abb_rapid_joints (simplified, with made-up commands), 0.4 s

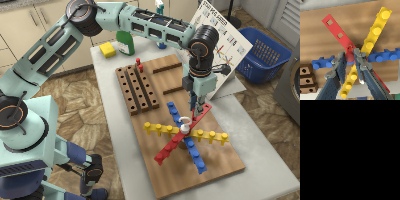R joints -34 64 -75 76 61 84 128, 617 -28 188, 0 1 -100, 26 -97 -1, 19. Torso joints 396. Base. Camera 419 -509 843, 6 65 -76, 98 -18 -8
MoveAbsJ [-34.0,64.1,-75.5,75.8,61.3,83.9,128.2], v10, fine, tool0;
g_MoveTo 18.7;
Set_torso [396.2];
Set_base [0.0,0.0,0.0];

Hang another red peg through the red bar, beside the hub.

MoveAbsJ [-34.1,65.2,-74.1,77.2,62.2,81.7,127.5], v60, fine, tool0;
g_MoveTo 0.0;
Set_base [0.0,0.1,0.0];
